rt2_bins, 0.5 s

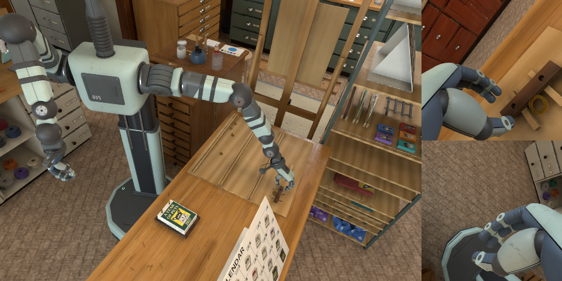R 404 -44 263, 0 51 -86, 1 -86 -51, 14, tips 12 25 105, 20 52 105, 6 52 105, -8 34 55. L 143 761 45, 0 1 -100, -34 -94 -1, 29, tips 13 -18 104, 20 -60 105, 6 -60 106, -8 -34 56. Base. Camera 917 500 1048, -70 -7 -71, -15 99 4

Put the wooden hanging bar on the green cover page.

0 128 128 128 128 128 128 208 128 128 128 128 128 128 128 128 128 128 128 128 130 126 120 128 128 128 165 128 128 128 128 128 128 128 128 128 128 128 128 128 128 128
